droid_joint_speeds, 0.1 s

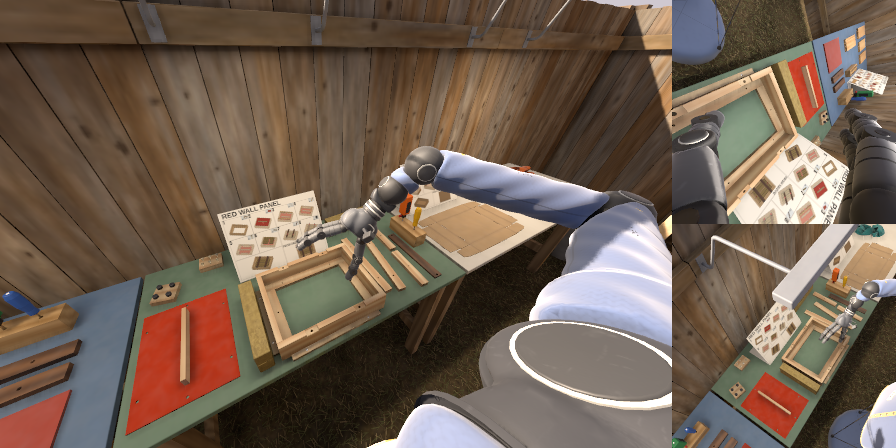R joints 54 78 -46 134 -60 21 87, 546 -242 303, 9 70 -71, 41 62 67, 152, tips 0 -92 177, 15 90 178, -15 90 178. Torso joints 742. Base. Camera 131 -50 772, 71 -37 -60, -47 -88 0

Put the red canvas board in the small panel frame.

[0.41, -0.18, -0.38, 0.06, 0.03, -0.05, 0.17, 0.00, 0.000, 0.000, 0.000, 0.000, 0.000, 0.000, 0.000, 0.000, 0.000, -0.010, 0.000, 0.000, 0.00]
